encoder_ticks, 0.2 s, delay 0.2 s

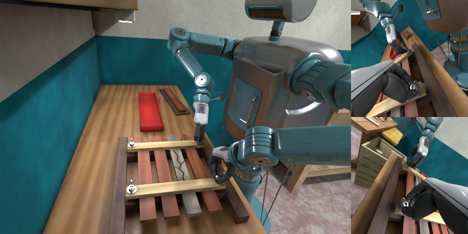R joints 107 13 -118 124 -137 43 -110, 340 60 90, 0 0 -100, 42 91 0, 9, tips 15 34 124, 21 60 126, 4 56 124. L joints -40 102 23 126 114 -37 -55, 347 273 90, 0 0 -100, -21 98 0, 8, tips 15 -35 124, 21 -60 125, 4 -55 124. Torso joints 284. Base. Camera 614 654 520, -24 -85 -47, -97 23 8
3262,2194,704,3456,486,2538,793,9,15,34,124,21,60,126,4,56,124,1590,3205,2309,3476,3347,1629,1419,8,15,-35,124,21,-60,125,4,-55,124,284,0,0,2048

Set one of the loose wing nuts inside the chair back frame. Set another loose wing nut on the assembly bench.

3324,2206,674,3450,562,2428,682,0,16,42,121,20,52,123,4,56,124,1668,3155,2272,3511,3258,1612,1559,0,16,-43,121,20,-52,123,4,-56,124,284,0,0,2048
